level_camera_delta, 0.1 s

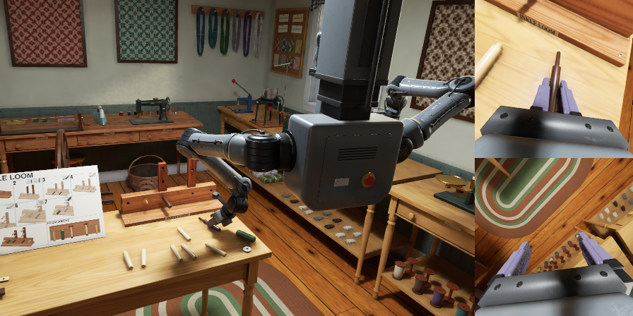R 695 455 1630, -10 99 11, 9 -10 99, 94. L -65 815 1451, -51 71 49, 69 0 72, 20. Base. Camera 836, 2 33 95, 100 -6 0

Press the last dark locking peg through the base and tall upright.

R500500500 L500500500500500500480 B500500500
